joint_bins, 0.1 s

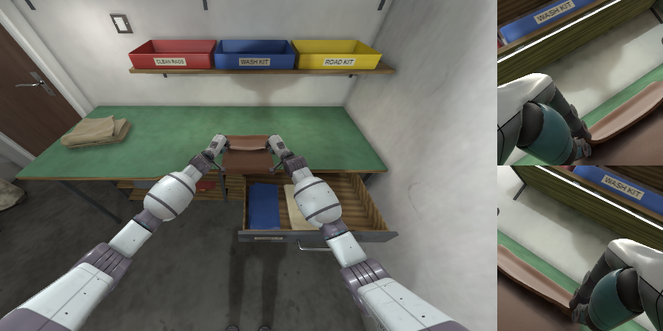R joints 40 18 -22 87 15 -18 9, 875 -111 841, 66 21 -72, 69 22 69, 0, tips 18 49 153, 30 61 154, 7 64 155. L joints 46 27 -36 86 -7 -17 44, 881 123 839, 66 -21 -72, -69 22 -69, 0, tips 22 -47 154, 31 -64 155, 7 -60 154. Torso joints 499. Base. Head 0 49. Camera 181 0 1464, 66 0 -75, 0 -100 0

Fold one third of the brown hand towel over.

127 128 128 129 128 128 128 0 128 128 128 128 128 128 128 128 128 127 128 128 128 128 128 128 0 128 128 128 128 128 128 128 128 128 128 128 128 128 128 128
